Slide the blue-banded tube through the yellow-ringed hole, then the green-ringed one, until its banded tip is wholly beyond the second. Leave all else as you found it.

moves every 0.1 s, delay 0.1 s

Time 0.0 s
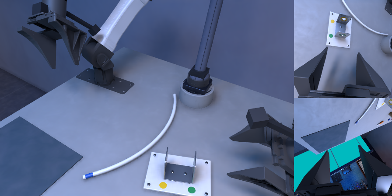C538 R448582391500570428587464466075 L539595333443576531525480595075

hold
R507503495502502501500 L499499500499501500500
R518507487505505502500 L498496501498502500500
R528513476508508503500 L496493502496503500500
R534517470509512504500 L494490502494504501500
R539519466509514505500 L493489502493504501500
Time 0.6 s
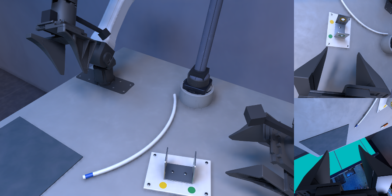C538 R456585385494575434585469458075 L538594335444576531527481594075

R542523466509515505500 L494490502493504501500
R543526466510514505500 L493492503493505500500
R543522464509512505500 L493494502493505500500
R542520462508512504500 L493496501493504501500
R542524463508512504500 L492498500492504502500
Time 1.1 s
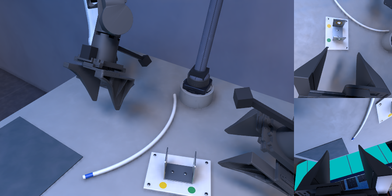C538 R476597369475584452575485436075 L535592337446578530535489593075

R538526469509511504500 L492500500493504502500
R532526475509510504500 L494502501494504501500
R524521481507507504500 L496504501495502500500
R517515486505505503500 L497504501496502500500
R510509492503503502500 L499504501
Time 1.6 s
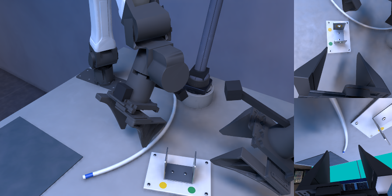C538 R492608356464587467564498423075 L532592338446580526541498591075

R505504496502502501500 L500503501
hold
hold
R501502499500500501460
R498510497501501500460
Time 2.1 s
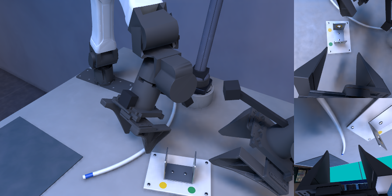C538 R493610354463588470563500422075 L532593338445580526541498591075

R495519495502502499460
R494525495
R493526497502501500500
R494523498501501500500
R496520499
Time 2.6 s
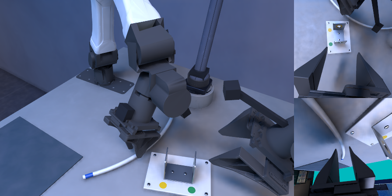C538 R491617352463588471561499421031 L532593338445580526541498591075

R497517500
R497514500
R497511501502500500500
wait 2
R497511501502501500469
hold
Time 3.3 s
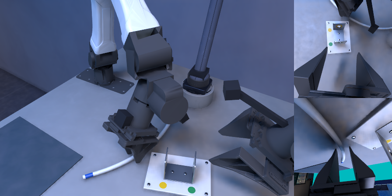C538 R491620351463588470561499421031 L532593338445580526541498591075

hold
hold
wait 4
R498503498501500499500
R497488494499498499500
R496475489497493498500
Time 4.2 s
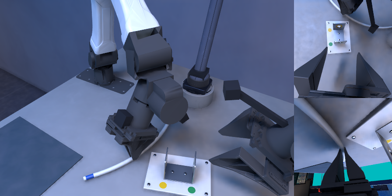C538 R491620351463588471561499421007 L532593338445580526541498591075

R497466483495485498500
R496464481495477498500
R494470485496471499500
R492475490497468500500
R491480492497467500500
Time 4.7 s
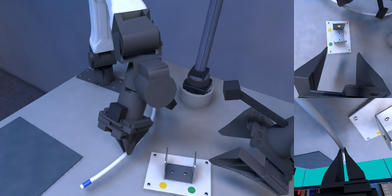C538 R487610347473588461581499441007 L532593338445580526541498591075

R490485495498467501500
R489489496499467502500
R488490497499467502500
R488490497498467502500
R488491499497467501500
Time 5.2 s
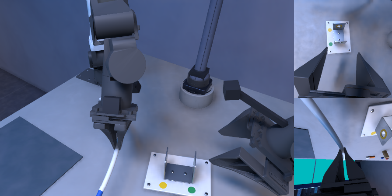C538 R483603344496587452600501493007 L532593338445580526541498591075

R489494502498467501500
R488498502499467502500
R489502499499467502500
R489503499499467502500
R490504500499467501500
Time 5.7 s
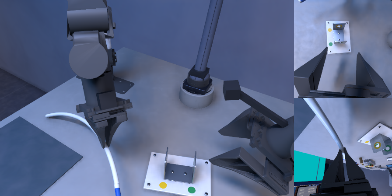C538 R477602344520587455588504547007 L532593338445580526541498591075

R491505500498467501500
R491505499497468501500
R492506499497468501500
R493506500497468500500
R495507501497468499500
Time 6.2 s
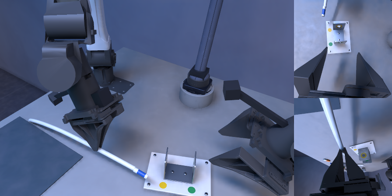C538 R473604344539586467550510586007 L532593338445580526541498591075

R496509501497469498500
R498509499496472498500
R500509498496477498500
R503509498497483498500
R507512498498488499500
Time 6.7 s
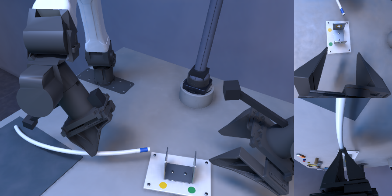C538 R471609345552584485504515599007 L532593338446580526541498591075

R507511499499493499500
hold
hold
hold
R501501501499503500500
R500497501498507501500
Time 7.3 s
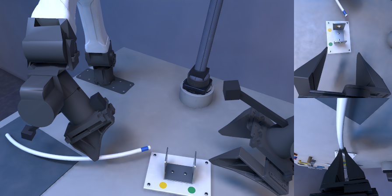C538 R472611345553584488494518598007 L532593338446580526541498591075

R500495503498511501500
R502493504498513500500
R503495505498514500500
R503496506498514500500
R504498507499514500500
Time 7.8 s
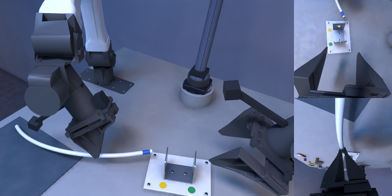C538 R473610346550584478511518598007 L532593338446580526541498591075

R505498506499514500500
R507498506499514500500
R508498505499514500500
R509498504499513499500
R509498503498511500500
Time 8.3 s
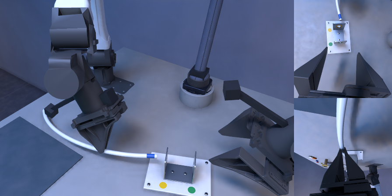C538 R476610349545583467533518592007 L532593338446580526541498591075

R509498502498508500500
R508498501499505500500
R505498500499503500500
hold
hold
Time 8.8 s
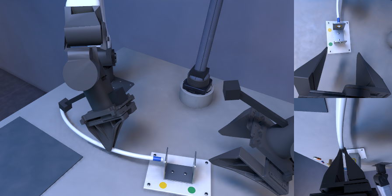C538 R479610350541583463544518588007 L532593338446580526541498591075

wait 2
R501498498498501501500
R502498498
R503499499498501501500
R505498499
R507498498498501501500
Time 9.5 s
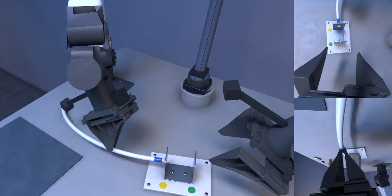C538 R480610350540583462544519588007 L532593338446580526541498591075

R507497498
R505497497
hold
hold
hold
R506501496499501500500
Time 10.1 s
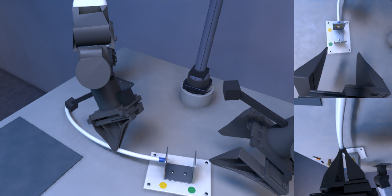C538 R483610350539584462544519588007 L532593338446580526541498591075

R510504495500501500500
R514504493499501499500
R515501490499501498500
R517498490498501498500
R517498491
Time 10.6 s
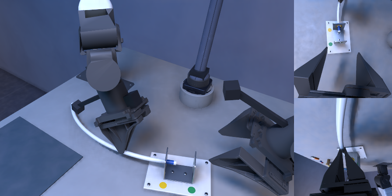C538 R487611349540583462545518587007 L532593338446580526541498591075

R517498492498501499500
R515497491
R512497492
R509497492
hold
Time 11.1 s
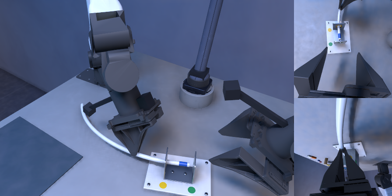C538 R494611348541582461546518587007 L532593338446580526541498591075

hold
hold
R504498494
R505498495499500498500
R505497495
R506497495
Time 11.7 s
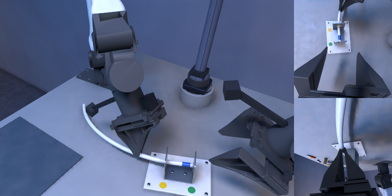C538 R495611347542582462546518587007 L532593338446580526541498591075

R507497494498501499500
R508497494497502500500
R508498494497502501500
R506499495498502501500
R504499496
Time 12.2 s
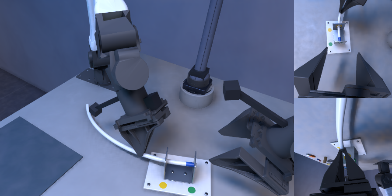C538 R497611347541582460547519586007 L532593338446580526541498591075

hold
hold
hold
R506500496500500501500
R509501496501499501500
R512501495500497502500
